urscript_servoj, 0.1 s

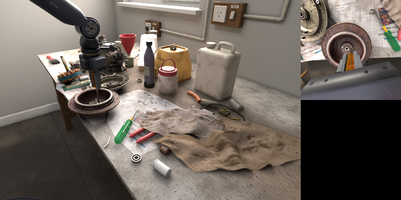R joints -1 57 74 0 49 167, 584 10 126, 0 0 -100, 25 -97 0, 19. Torso joints 570. Base. Camera 348 -702 461, 50 71 -49, 82 -58 0
servoj([-0.0181, 0.9873, 1.2927, 0.0017, 0.8598, 2.9109])
rq_move(211)
set_torso([0.570])
set_base([0.000, 0.000, 0.0000])

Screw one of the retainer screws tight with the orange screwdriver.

servoj([-0.0180, 0.9897, 1.2951, 0.0003, 0.8550, 2.9179])
rq_move(255)
set_base([0.000, 0.000, 0.0001])
